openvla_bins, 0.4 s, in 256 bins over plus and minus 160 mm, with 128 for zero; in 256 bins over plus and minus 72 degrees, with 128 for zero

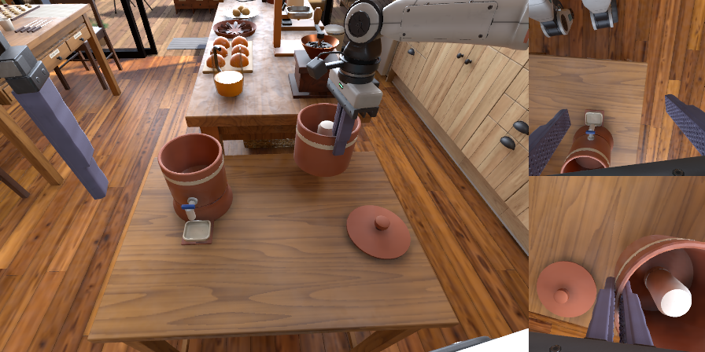R 167 -65 590, 0 70 71, -19 -70 69, 7. L -239 20 251, 0 68 73, -97 19 -18, 128. Base. Head -15 47. Camera 589, 0 -68 -73

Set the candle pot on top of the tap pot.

63 106 89 128 119 117 0 128 128 128 128 128 128 255 128 128 128 128 128
